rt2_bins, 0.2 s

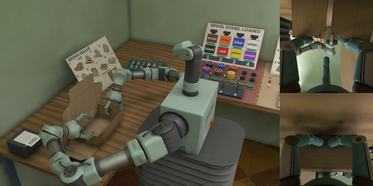R 506 -115 818, 2 58 -82, -86 42 28, 22, tips 0 -17 127, 12 6 126, -23 13 131. L 502 99 899, -16 -89 -43, 85 9 -51, 72, tips 0 44 147, 38 -22 146, -38 -22 147. Base. Camera -234 1002 1817, 37 -76 -54, -90 -43 -1

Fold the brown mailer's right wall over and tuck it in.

0 128 128 127 128 128 128 247 128 128 128 128 128 128 129 127 127 128 128 128 128 128 128 109 128 128 128 128 128 128 128 128 128 128 128 128
